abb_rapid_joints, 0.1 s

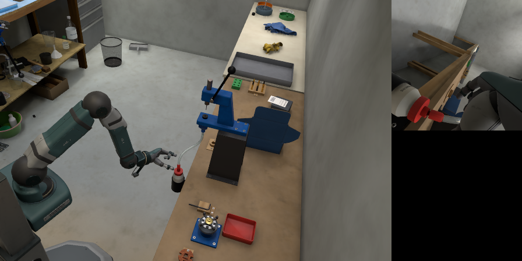R joints 22 47 123 -62 -77, 594 -251 49, 44 -82 -37, 88 48 0, 49, tips 15 4 125, 15 93 126, 6 44 74. Torso joints 616. Base. Camera -254 -847 1169, 65 38 -66, 56 -82 9
MoveAbsJ [22.4,46.9,122.8,-62.3,-76.6], vmax, fine, tool0;
g_MoveTo 49.2;
Set_thumb [15.0,4.1,124.9];
Set_index [15.3,92.8,125.6];
Set_middle [6.1,43.7,74.4];
Set_torso [616.0];
Set_base [0.0,0.0,0.0];

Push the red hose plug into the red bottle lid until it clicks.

MoveAbsJ [22.7,47.4,122.2,-62.2,-76.5], vmax, fine, tool0;
g_MoveTo 36.1;
Set_thumb [15.0,14.4,124.4];
Set_index [15.3,82.4,125.2];
Set_middle [6.2,43.9,74.7];
